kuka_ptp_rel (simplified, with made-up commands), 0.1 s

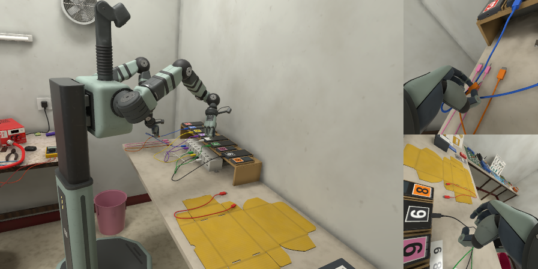R joints 123 -8 11 76 70 -67 102, 476 -259 194, 6 -11 -99, -84 -54 1, 15, tips 14 21 91, 14 59 92, 5 37 62, -8 34 55. L joints 117 2 25 123 52 30 71, 454 197 55, 14 -14 -98, -68 -73 1, 2, tips 15 -28 90, 15 -48 92, 5 -38 53, -8 -36 47. Torso joints 754. Base. Camera -411 -1117 647, 65 68 -33, 74 -67 8

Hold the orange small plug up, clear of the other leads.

R: GRIP(14.7)
L: PTP_REL {A1 1.32, A2 3.49, A3 -2.41, A4 2.81, A5 -4.12, A6 4.32, A7 -7.24}
L: GRIP(0.0)
L: SET_thumb({thumb_x 0.1, thumb_y 2.0, thumb_z 2.0})
L: SET_index({index_x -0.1, index_y -3.0, index_z 2.0})
